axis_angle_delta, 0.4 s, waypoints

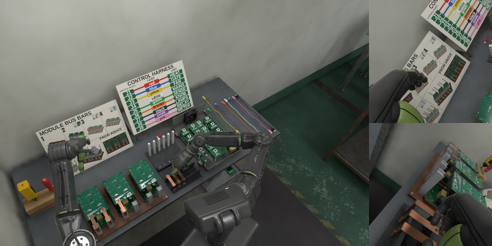R 380 -261 78, 3 9 -100, 25 96 9, 13, tips 17 28 106, 18 67 108, 7 44 74, -10 40 66, -22 39 60. L 618 74 381, -1 0 -100, -70 71 0, 96, tips 15 22 118, 21 -115 119, 4 -115 120, -13 -116 116, -28 -113 96. Base. Camera -29 294 1339, 37 -51 -78, -77 -64 5

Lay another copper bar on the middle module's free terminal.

right position: 0.0 0.0 -2.8; thumb: 0.0 0.0 0.0; index: 0.0 0.0 0.0; middle: 0.0 0.0 0.0; ring: 0.0 0.0 0.0; little: 0.0 0.0 0.0
left position: 0.0 0.0 0.0; middle: 0.0 0.0 0.1; ring: 0.0 0.0 0.0; little: 0.0 0.0 0.0
base: 0.0 0.0 0.0
